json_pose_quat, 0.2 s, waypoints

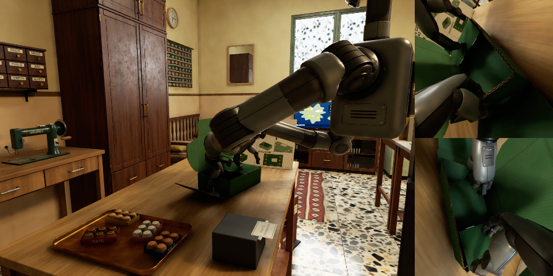R 529 -132 90, -12 -39 -91, 83 47 -31, 64, tips 17 7 123, 27 88 125, 6 87 124, -16 87 121. L 597 79 26, 32 25 -91, -22 96 19, 21, tips 22 -38 124, 24 -50 116, 6 -101 124, -16 -81 121. Camera -72 909 400, 62 -77 -15, -78 -63 -1
{"right": {"position": [0.529, -0.132, 0.090], "rotation": [0.043, 0.472, 0.856, -0.207], "gripper": 0.064, "thumb": [0.017, 0.007, 0.123], "index": [0.027, 0.088, 0.125], "middle": [0.006, 0.087, 0.124], "ring": [-0.016, 0.087, 0.121]}, "left": {"position": [0.597, 0.079, 0.026], "rotation": [0.176, -0.092, 0.973, 0.114], "gripper": 0.021, "thumb": [0.022, -0.038, 0.124], "index": [0.024, -0.050, 0.116], "middle": [0.006, -0.101, 0.124], "ring": [-0.016, -0.081, 0.121]}}

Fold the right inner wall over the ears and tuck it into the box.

{"right": {"position": [0.531, -0.131, 0.089], "rotation": [0.042, 0.473, 0.855, -0.207], "gripper": 0.066, "thumb": [0.016, 0.007, 0.124], "index": [0.027, 0.089, 0.125], "middle": [0.006, 0.089, 0.125]}, "left": {"position": [0.599, 0.080, 0.023], "rotation": [0.174, -0.090, 0.973, 0.118], "gripper": 0.007, "thumb": [0.023, -0.043, 0.121], "index": [0.023, -0.039, 0.110], "middle": [0.006, -0.100, 0.124], "ring": [-0.015, -0.081, 0.121]}}
